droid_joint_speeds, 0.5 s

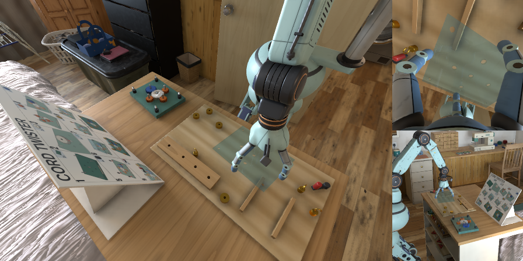R joints -14 30 114 18 24 98, 429 154 851, 4 18 -98, -18 -97 -18, 140, tips 0 -60 150, 76 39 143, -78 41 142. Torso joints 270. Base. Camera 741 173 1306, -47 -42 -78, -64 76 -2

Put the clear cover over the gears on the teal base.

[0.40, -0.22, 0.10, 0.00, 0.20, -0.39, 0.12, 0.000, 0.000, 0.000, -0.005, 0.002, 0.000, 0.002, 0.001, 0.000, 0.000, 0.000, 0.000, 0.000]
